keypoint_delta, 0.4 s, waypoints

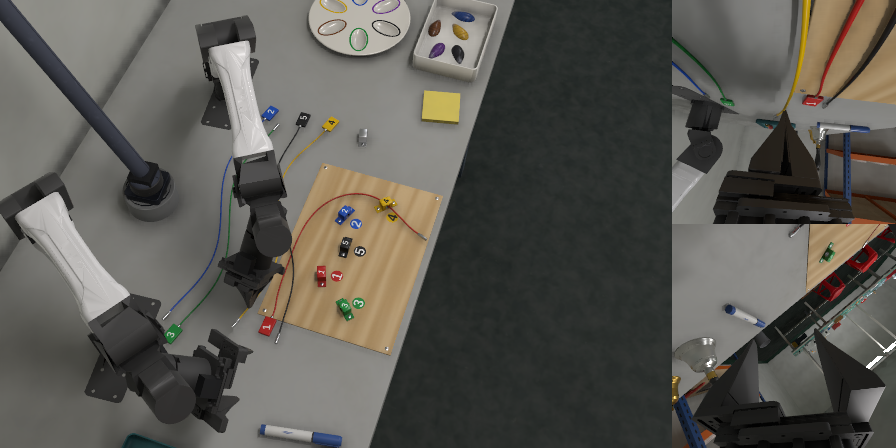R -167 1208 460, 76 63 13, 28 -51 81, 75. L -165 1301 629, -31 73 -62, 89 -2 -46, 0. Camera 1340, -1 86 52, 100 1 0

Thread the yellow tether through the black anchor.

R500500500 L492458527552500490548500478
